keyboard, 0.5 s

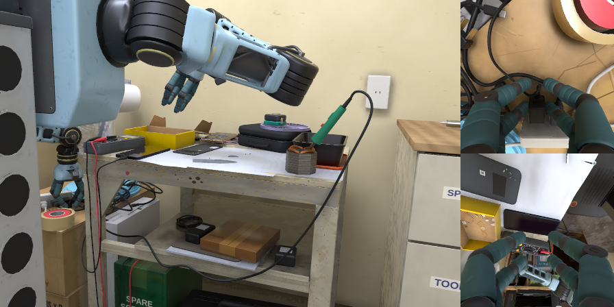R -144 79 1044, -46 89 6, -13 0 -99, 28, tips 19 -22 131, 19 22 131, -19 21 131, -19 -22 131. L -499 417 1216, -3 100 6, -81 1 -59, 14, tips 18 15 131, 19 -15 131, -19 -17 132, -19 17 132. Base. Camera 841, 1 19 98, 100 -3 0

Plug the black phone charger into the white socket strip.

L> a1 r1 w1 z12 thumb 0 10 0 index 0 -10 0 middle 0 -9 5 ring 0 9 4
